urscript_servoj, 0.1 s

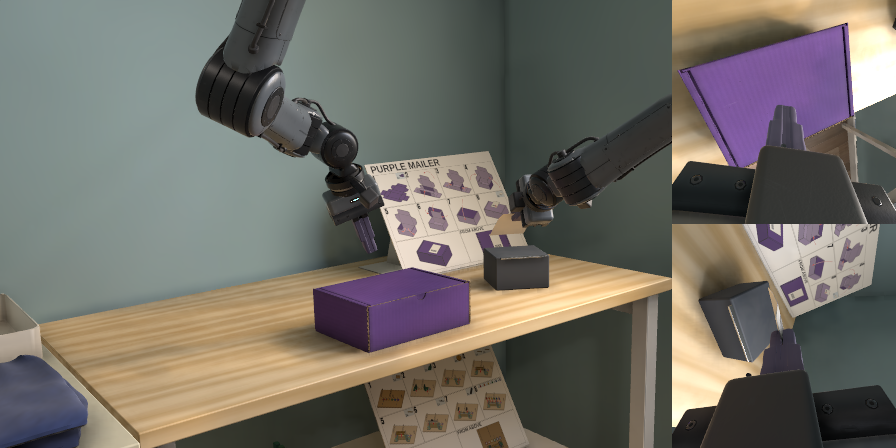R joints -16 23 -31 87 43 -14 -60, 437 -325 177, 85 -30 -43, 40 -14 90, 0. L joints 13 24 -43 89 -48 -43 80, 399 49 167, 17 -38 -91, -27 -91 33, 0. Torso joints 776. Base. Camera -827 675 450, 90 -41 -17, -42 -91 -4
servoj([-0.2706, 0.3989, -0.5470, 1.5124, 0.7493, -0.2446, -1.0462]) # right
rq_move(254) # right
servoj([0.2244, 0.4115, -0.7564, 1.5477, -0.8446, -0.7509, 1.3913]) # left
rq_move(255) # left
set_torso([0.776])
set_base([0.000, 0.000, 0.0000])

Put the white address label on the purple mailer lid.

servoj([-0.2806, 0.3861, -0.6250, 1.5482, 0.7729, -0.2171, -1.0988]) # right
rq_move(255) # right
servoj([0.2328, 0.4091, -0.7536, 1.5338, -0.8479, -0.7442, 1.3873]) # left
